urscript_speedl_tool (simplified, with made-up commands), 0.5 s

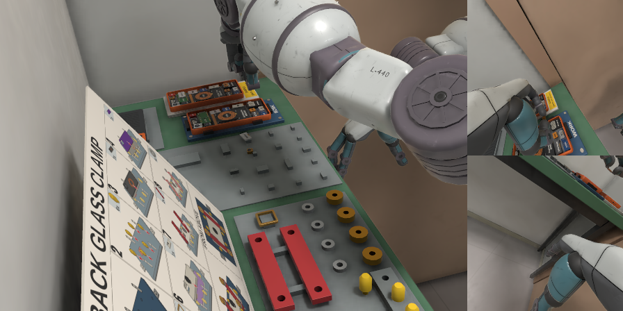R 227 731 1050, 9 100 2, -99 9 -4, 119, tips 21 -14 152, 30 130 154, 6 130 154. L -27 493 1036, 0 100 0, 28 0 -96, 2, tips 24 -42 133, 27 -74 136, 9 -54 83. Base. Camera 1407, -6 54 84, 99 11 0

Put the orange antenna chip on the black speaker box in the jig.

right: speedl(in_tool([0.000, 0.000, 0.000, 0.00, 0.00, 0.00]), a=5)
right: rq_move(0)
right: set_thumb([0.000, 0.000, 0.000])
right: set_index([0.000, 0.000, 0.000])
right: set_middle([0.000, 0.000, 0.000])
left: speedl(in_tool([0.001, -0.004, 0.002, 0.00, 0.00, 0.00]), a=5)
left: rq_move(255)
left: set_thumb([0.000, 0.000, 0.000])
left: set_index([0.000, 0.000, 0.000])
left: set_middle([0.000, 0.000, 0.000])
set_base([0.000, 0.000, 0.000])
